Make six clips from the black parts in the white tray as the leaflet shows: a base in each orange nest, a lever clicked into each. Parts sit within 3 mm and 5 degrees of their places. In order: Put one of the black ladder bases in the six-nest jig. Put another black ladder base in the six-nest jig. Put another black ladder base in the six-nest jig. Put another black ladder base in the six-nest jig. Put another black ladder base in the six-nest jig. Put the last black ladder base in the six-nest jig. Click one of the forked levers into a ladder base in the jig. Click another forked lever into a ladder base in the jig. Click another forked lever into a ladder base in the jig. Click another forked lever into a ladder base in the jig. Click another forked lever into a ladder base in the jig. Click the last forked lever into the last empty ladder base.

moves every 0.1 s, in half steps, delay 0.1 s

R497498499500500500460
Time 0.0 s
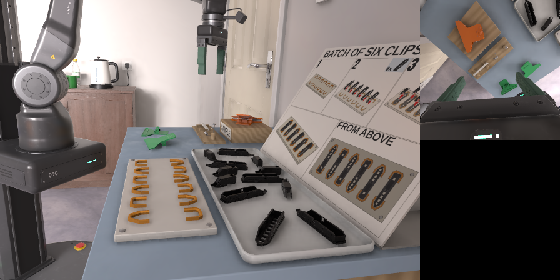C514 R504505478500600500454500411110e417414476

R503502490501498497460
R509508479504496494460
R518514463507492491460
R527518445508488486460
R534520426508486480465
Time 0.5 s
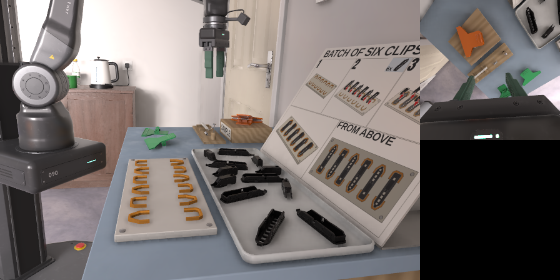C514 R507508472505600504459506409056e418414474

R536520408507484474500
R534512396504484471500
R529502387497486469500
R523492383493488469500
R517484383492490471500
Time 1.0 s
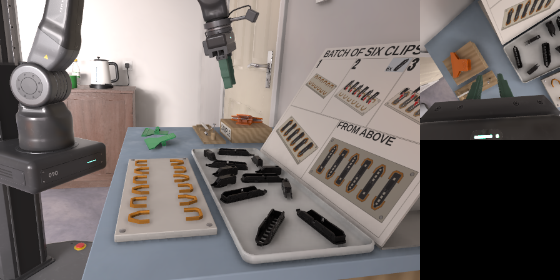C514 R517511445529595509475517405031e420415465

R508484382488492473500
R501492380482494475500
R493508388481498477500
R487528400482498481500
R485538420484500485500
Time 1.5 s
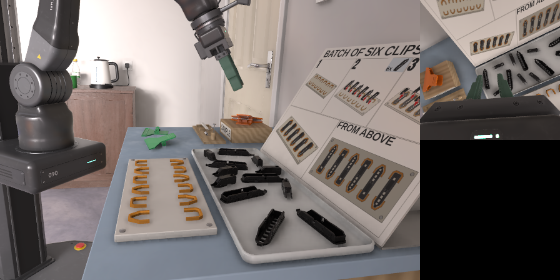C514 R518511413550586499484508402031e418415457

R489540442486500490500
R491532463490500495500
R492522479495500498500
R494510489
R497502497497502499500
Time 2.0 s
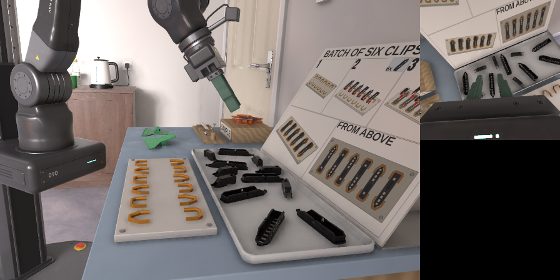C514 R515520401556583492485501401031e422417451

hold
R499498503500500500500
hold
hold
R498504501
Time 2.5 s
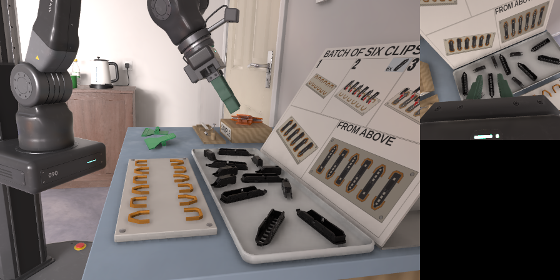C514 R515520400556582491485500401031e422417451

R498518501e500518500
R498534501e498536501
R498544501e500544500
R498548501e504544499
R498548501e504542499
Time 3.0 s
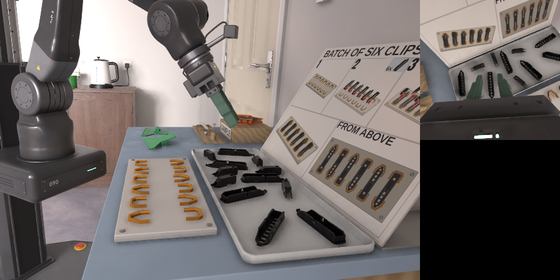C514 R515529400556582491485500401031e422424451

R498538501e500540500
R498530501e496538501
R498520501e492534503
hold
hold
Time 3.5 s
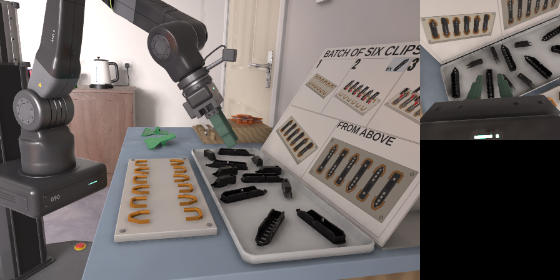C514 R515538400556582491485500401031e422434451

hold
hold
hold
R498518505
R496536508
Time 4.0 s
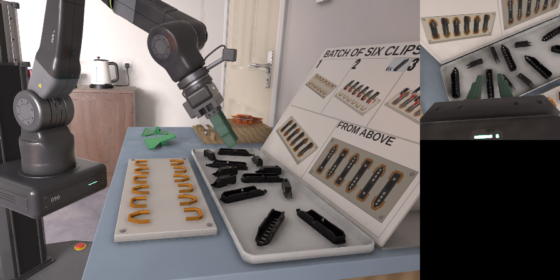C514 R515538400556582491485500401031e422435451

R496544506
R497542503
R498532501
R498520501
hold
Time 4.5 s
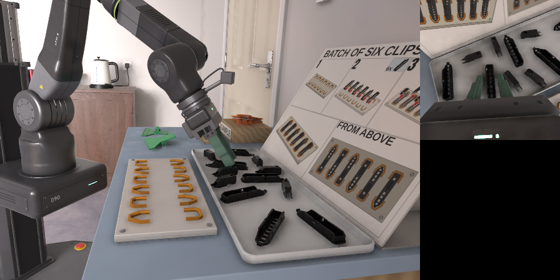C514 R515549401556582491485500401031e427437449

hold
R498498501
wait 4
R496498501
hold
hold
hold
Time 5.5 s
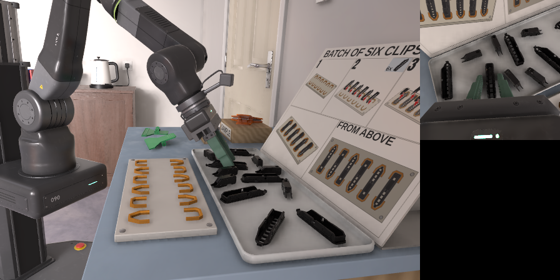C514 R515549401556582491485500401031e427438448

R498498501499500498469
hold
hold
hold
hold
hold
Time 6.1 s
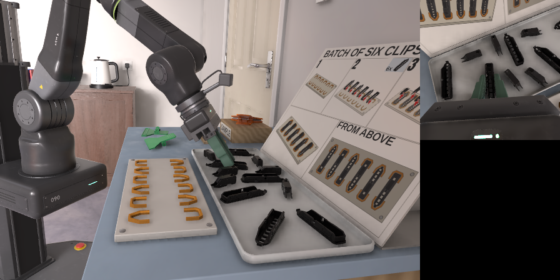C514 R515549401557582491485500401018e427437448

R498490501
R498474501
R489462498500496500500
R471462491500490500500
R446468481500486500500
R424478473501480502500
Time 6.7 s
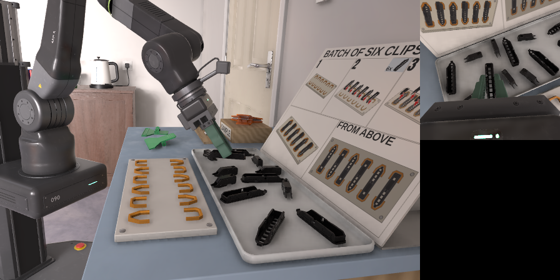C514 R512542400557582493488500401018e422435449

R409488467501474502500
R407496466500472500500
R414504470500476500500
R426512474500480500500
R446516481500486500500
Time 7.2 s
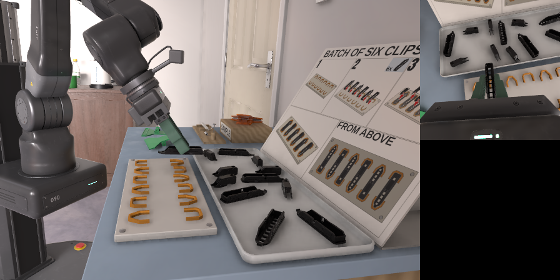C514 R489540392557582506510500401018e410432445

R469516490501492502500
R486512497501496502500
R496506501
hold
hold
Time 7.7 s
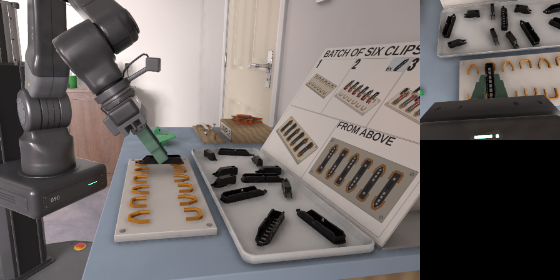C514 R481543389556582511518500402018e409433442

R500498500
hold
R500500500
R500506500
R500512500499500498500
R500514500
R498514501
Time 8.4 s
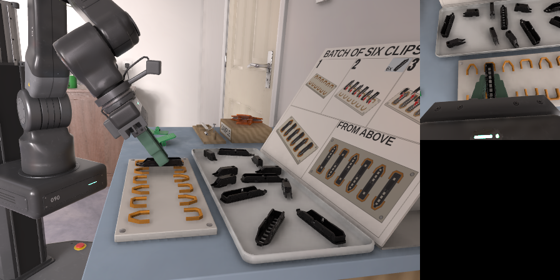C514 R481545389557582510518500402018e410433441

R498512501
R498508501
hold
hold
hold
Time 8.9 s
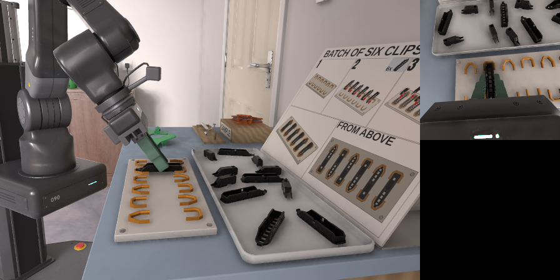C514 R481547389557582510518500402018e411434440

R498498501
R499494503
R501496502
R501502502
R500504500
R498504501
